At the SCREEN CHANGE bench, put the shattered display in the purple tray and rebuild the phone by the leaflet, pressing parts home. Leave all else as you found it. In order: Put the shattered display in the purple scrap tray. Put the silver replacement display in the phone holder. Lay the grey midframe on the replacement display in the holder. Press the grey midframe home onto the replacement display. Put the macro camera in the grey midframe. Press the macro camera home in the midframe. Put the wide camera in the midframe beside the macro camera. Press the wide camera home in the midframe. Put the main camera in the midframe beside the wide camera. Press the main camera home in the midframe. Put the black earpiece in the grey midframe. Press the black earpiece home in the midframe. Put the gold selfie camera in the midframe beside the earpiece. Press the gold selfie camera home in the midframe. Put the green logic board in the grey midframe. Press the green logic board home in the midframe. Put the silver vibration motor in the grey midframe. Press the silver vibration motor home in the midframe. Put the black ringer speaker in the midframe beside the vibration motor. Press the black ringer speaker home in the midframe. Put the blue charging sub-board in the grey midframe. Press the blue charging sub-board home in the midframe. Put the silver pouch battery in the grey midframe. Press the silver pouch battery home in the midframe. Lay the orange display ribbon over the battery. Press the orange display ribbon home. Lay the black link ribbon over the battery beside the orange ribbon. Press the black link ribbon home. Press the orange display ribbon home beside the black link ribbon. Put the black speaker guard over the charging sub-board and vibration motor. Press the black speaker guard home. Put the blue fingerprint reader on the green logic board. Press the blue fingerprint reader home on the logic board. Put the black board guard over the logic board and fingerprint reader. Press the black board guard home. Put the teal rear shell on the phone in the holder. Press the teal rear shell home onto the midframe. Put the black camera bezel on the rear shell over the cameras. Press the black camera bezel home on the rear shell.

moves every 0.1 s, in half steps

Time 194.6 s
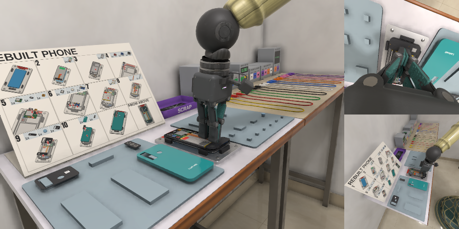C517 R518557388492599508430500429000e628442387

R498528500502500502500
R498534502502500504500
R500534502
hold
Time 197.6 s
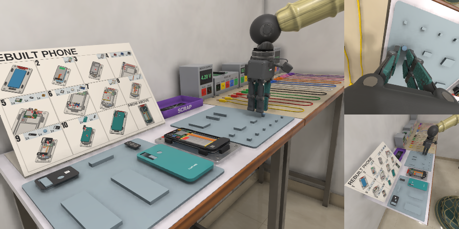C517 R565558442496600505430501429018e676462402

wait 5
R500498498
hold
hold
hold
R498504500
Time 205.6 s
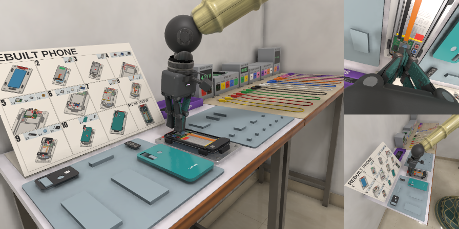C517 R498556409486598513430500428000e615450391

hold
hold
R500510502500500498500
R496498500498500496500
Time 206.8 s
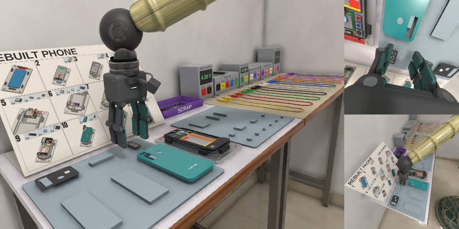C517 R471554388494600507430500428050e587454380

R415502434496500496536e417530465
R415504434496500496500e417534463
R417504437496500496500e420536461
R420504441494500496500e422540459
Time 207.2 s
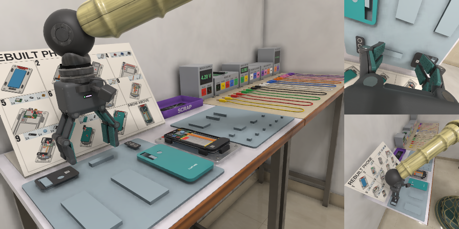C517 R449554372499600503430501429086e568462372

R428506445494500498500e432540461
R438510453496500498500e441540466
R457514468e457530476
R475518481
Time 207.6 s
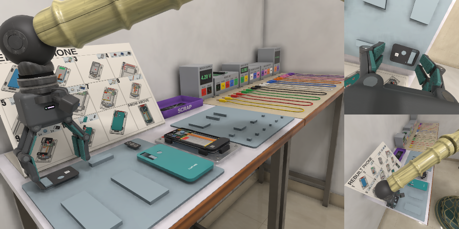C517 R438557363501600501430501428086e555470364

R488514490
R496512496
R500508500
R500504500
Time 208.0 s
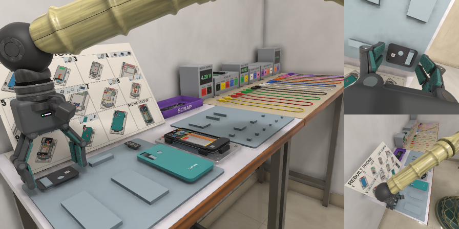C517 R437559362500600501430501428086e553472363

hold
hold
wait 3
R502500502
hold
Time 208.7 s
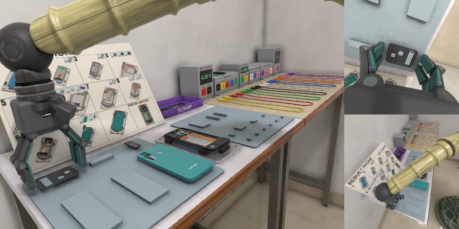C517 R437559362500600501430501428086e553472363

hold
hold
R500506498
R500510498
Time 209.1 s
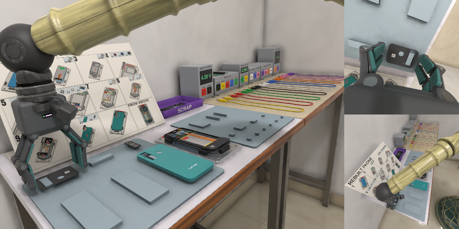C517 R437560362500600501430500428086e553472363

R500510500
R500506500
R500504500
hold
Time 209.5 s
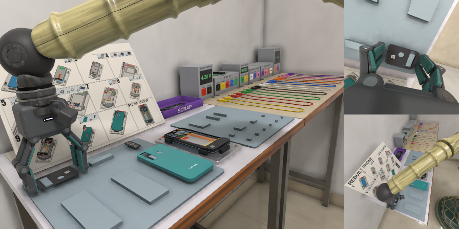C517 R437561362500600501430500428086e553473363

R500502500
R502500500500500500483
hold
hold
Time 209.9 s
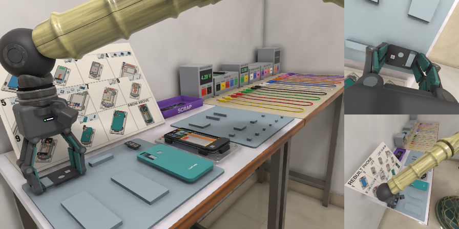C517 R437561362500600501430500428074e553472363

hold
hold
R500500498500500500495
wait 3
R500488500
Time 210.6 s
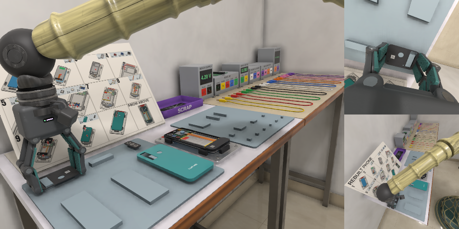C517 R437562362500600501430500428074e553472363

R504474504
R525466517
R549466532e547468530
R570476547e564464545
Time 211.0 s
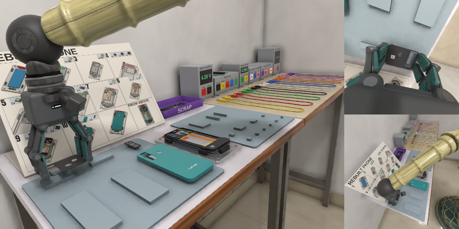C517 R442555366500600501430501428074e559467366

R582492555e572466549
R586498558e576470549
R586498558e576474547
R588498560e576476543
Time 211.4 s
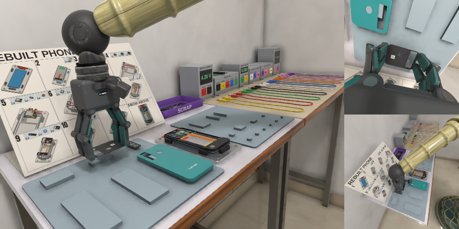C517 R461554378499600501430500428074e576460377

R588500558e576478541
R586498558e576482539
R584498557e577484535
R586500558e577488533
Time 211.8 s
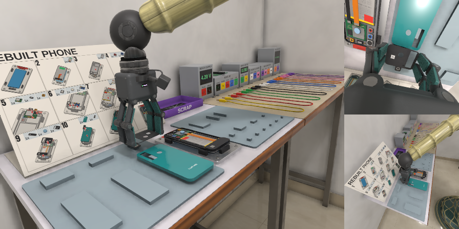C517 R480554392499600500430500428074e593456386

R582500555e575492531
R572500549e567494527
R562502541e555496522
R545506530
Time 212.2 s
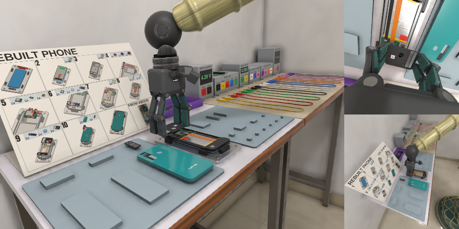C517 R496555403500600500430500428074e609454393

R529510519
R514510509
R504508502500500500500
R500506500
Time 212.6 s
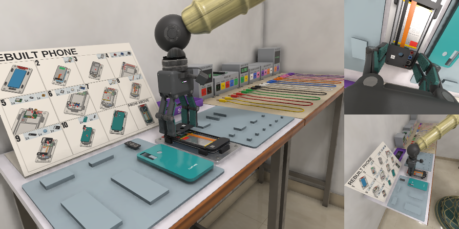C517 R500557406500600500430500428074e612455394

R500504500
hold
hold
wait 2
R500504500
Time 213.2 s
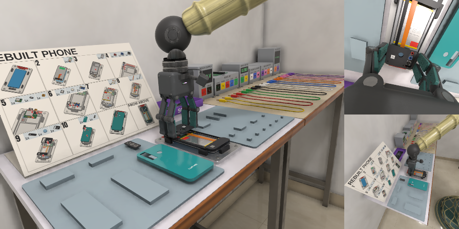C517 R500557406500600500430500428074e612455395

R498508500
R498508500
R500506500
hold
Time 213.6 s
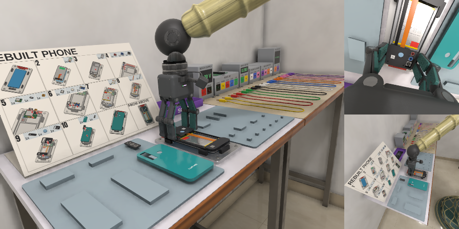C517 R500559406500600500430500428074e611455395

R500500498500500500510
R500498498500500500505
hold
R500500500
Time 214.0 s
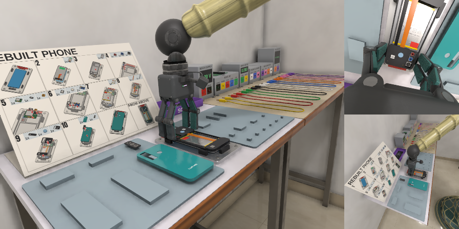C517 R500559406500600500430500428079e611455395

hold
hold
hold
R500488500
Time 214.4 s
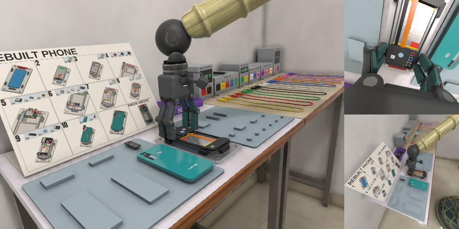C517 R500559406500600500430500428079e611455395

R496480502
R486478511506500506500
R477484521512500510500e502496496
R479490521510500508500e500498498
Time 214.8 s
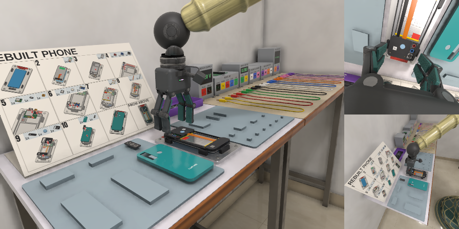C517 R497555408496600504430500428079e612454394

R485494515508500506500
hold
hold
hold
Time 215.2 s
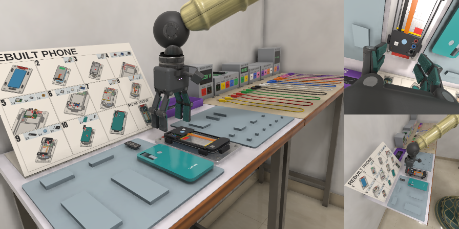C517 R496554410493599507430500428079e611453393

R500500500500500500460
R500498500500500500460
R500498500500500500460
R500500500500500500460
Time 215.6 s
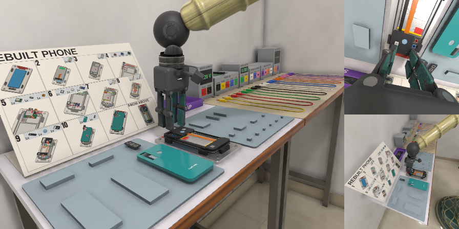C517 R496554410493599507430500428032e611453393

R500500500500500500468
hold
hold
hold
R498504498
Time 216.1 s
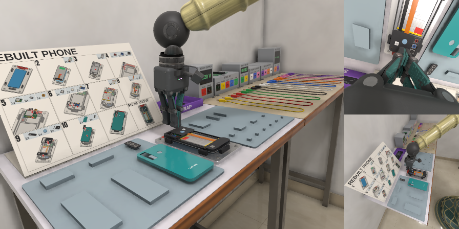C517 R496554410493599507430500428000e611453393

R500510498
R500516500
R500518500502500502500
R498518500
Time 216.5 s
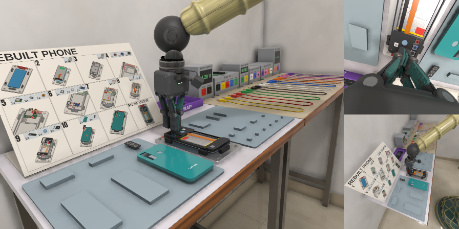C517 R495557411492599508430500428000e611454393

R500518498502500502500
R498524500502500502500
R498528500502500502500
R498530500502500502500
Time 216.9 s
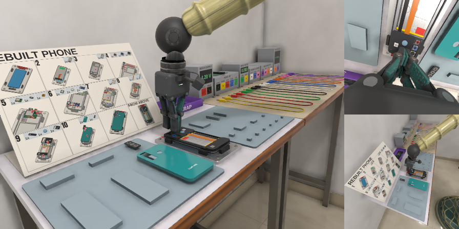C517 R496557410491599509430500428000e611454393

hold
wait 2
R500518500500500500500
R500506496498500498500e502506504
R499488476496500498500e502496496
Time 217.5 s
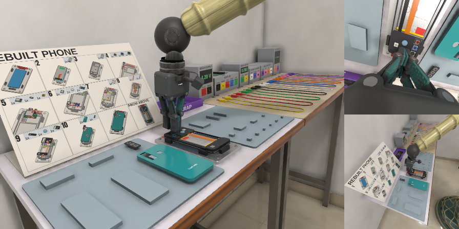C517 R496557410492599508430500428000e611454393

R500474450496500498500e501482484
R499478422496500494500e491476476
R498492404494500494540e483478473
R498506398494500494540e479480473
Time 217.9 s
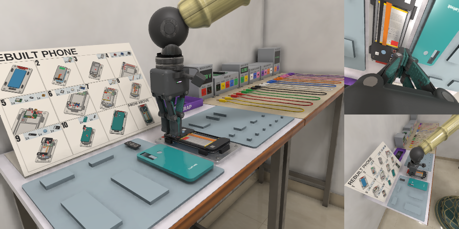C517 R495554392496600504430500428001e609450388

R498506400494500494540e477484473
R498506412494502494540e479488477
R499508426494500496540
R500512450494500498540
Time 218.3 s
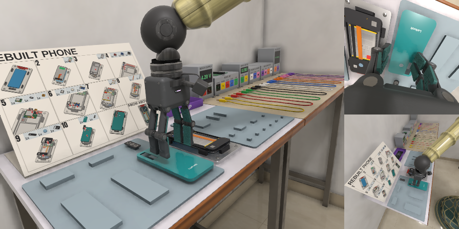C517 R496556374500600501430500428073e605447383

R499514468
R499512484
R500510492
R500508498
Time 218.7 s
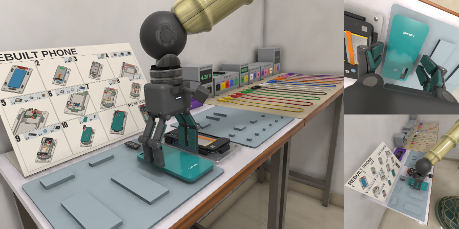C517 R495558371500600500430500429090e603446382

hold
hold
hold
R502504500
R500510500
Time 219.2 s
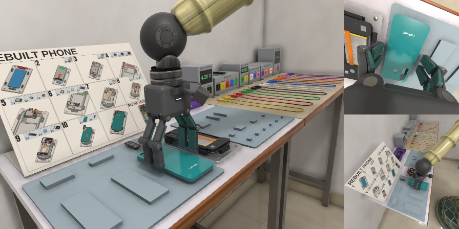C517 R495559371500600500430500429090e602447382

R500512500
R500508500
R500504500
R500502500
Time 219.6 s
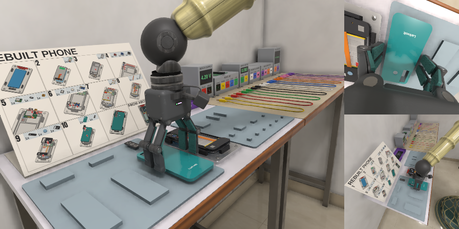C517 R495561371500600500430500429090e602447382

R500502498
R500500498502500500483
R500500500
hold
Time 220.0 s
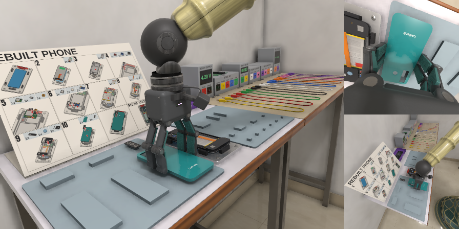C517 R495561371500600501430500429079e601447382

hold
hold
R500500500500500500495
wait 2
R500488498
R502476502
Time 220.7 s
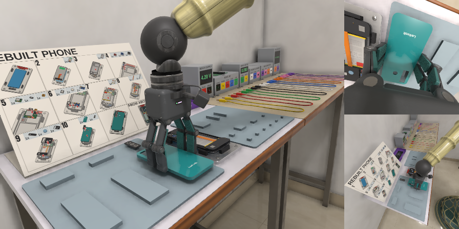C517 R496559371500600501430500429078e602447381

R515466525e529498513
R530468549
R541480570
R545494576e555512534
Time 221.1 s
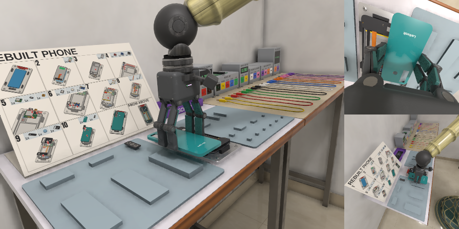C517 R502554383499600500430500429078e611446385

R543502570
R538506560
R524508541
R513510525
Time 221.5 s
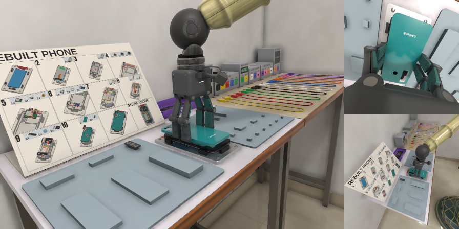C517 R509556395500600500430500429078e619449391

R506512512
R504510504
R502506500
hold
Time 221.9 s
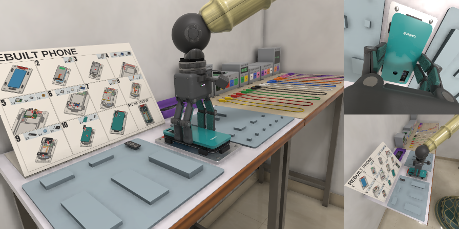C517 R510558396500600501430500429078e620449392

hold
hold
R500506500
R500510500
R498508498
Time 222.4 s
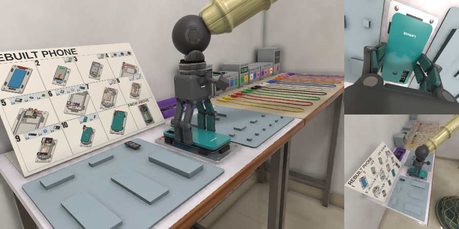C517 R510558396500600500430500429078e619450392

Re500508506
R500506500
R500504500500500500510
R500502500500500500505
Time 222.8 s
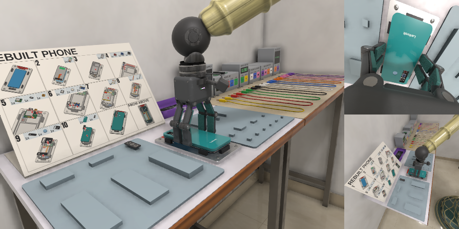C517 R510559396500600501430500429088e619451393

hold
hold
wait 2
R500492498
R500484498
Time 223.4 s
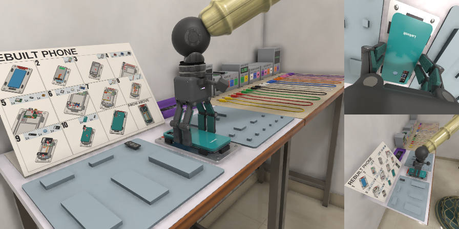C517 R510559396500600501430500429083e619451393

R500482500
R500486500
R498492500498498500500
hold
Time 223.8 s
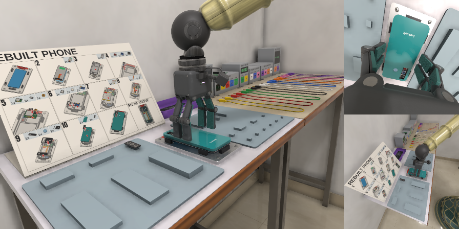C517 R510556396500600500430500428083e620450392

R500500500
R500500498500502500460
R500500498500502500460
R500500500500500500460
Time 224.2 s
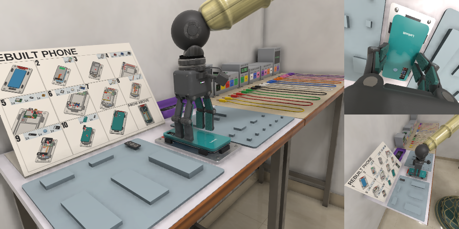C517 R510556396500600500430500429057e620450392

R500500500500500500466
hold
hold
hold
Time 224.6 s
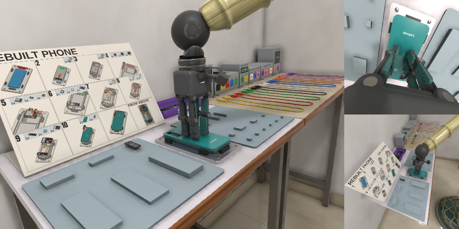C517 R510556396500600500430500429024e620450392

R500506500
R500514500
R500518500
R500524500
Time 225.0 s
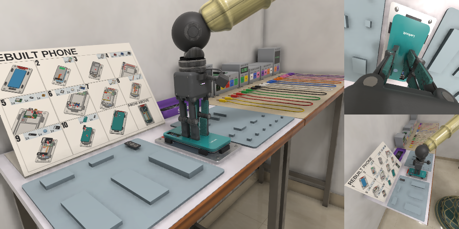C517 R510557396500600500430500429024e620450392

R500530500
R500536500
hold
hold
hold
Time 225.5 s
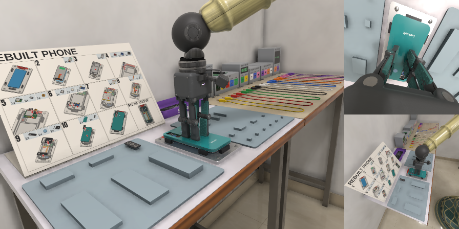C517 R510557396500600500430500429024e620450392

R500522500
R496508500
R476490499e484504499
R448474500e464504497
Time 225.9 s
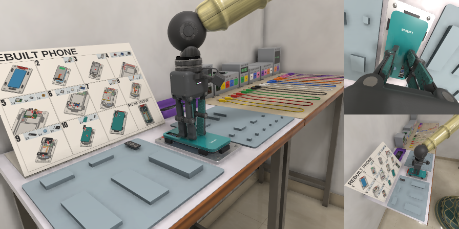C517 R506555396500600500430500429024e618450392

R420476501e436510489
R402490500e414520486
R396500502e406528486
R396502502e407530484
